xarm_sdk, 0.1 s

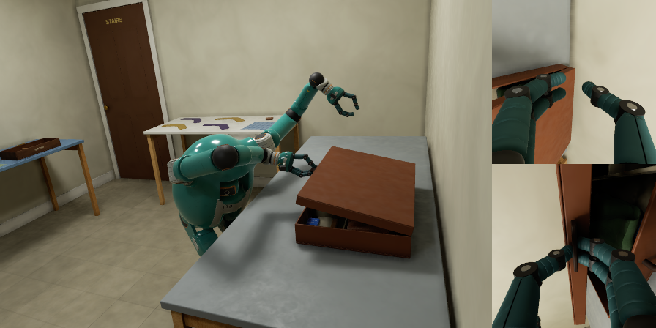R 463 195 985, 80 55 -25, -22 -12 -97, 0, tips 0 -8 144, 12 10 146, -12 9 147. L 381 587 1148, 66 36 -66, 58 31 75, 21, tips 0 19 145, 12 -19 147, -12 -18 147. Base. Camera 1458 -863 1506, -77 55 -31, 61 79 -10
right.set_servo_cartesian([462.5, 195.3, 985.1, -104.5, 1.3, -55.6])
right.set_gripper_position(1)
right.move_thumb(0.0, -7.7, 144.0)
right.move_index(11.5, 9.6, 146.0)
right.move_middle(-11.5, 9.4, 146.9)
left.set_servo_cartesian([381.1, 586.9, 1148.0, 131.5, -0.2, 118.3])
left.set_gripper_position(140)
left.move_thumb(0.0, 19.5, 144.9)
left.move_index(11.5, -18.5, 146.9)
left.move_middle(-11.5, -18.3, 147.0)
base.move(0.0, 0.0, 0.0)

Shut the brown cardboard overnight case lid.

right.set_servo_cartesian([463.1, 191.5, 985.1, -104.6, 1.4, -55.9])
right.set_gripper_position(0)
right.move_thumb(0.0, 11.1, 134.0)
right.move_index(11.5, -6.8, 137.8)
right.move_middle(-11.5, -9.8, 137.5)
left.set_servo_cartesian([381.1, 585.7, 1148.7, 131.5, -0.2, 118.3])
left.set_gripper_position(141)
left.move_thumb(0.0, 19.5, 145.0)
left.move_index(11.5, -18.6, 147.0)
left.move_middle(-11.5, -18.1, 147.0)
base.move(-0.1, -0.1, 0.0)
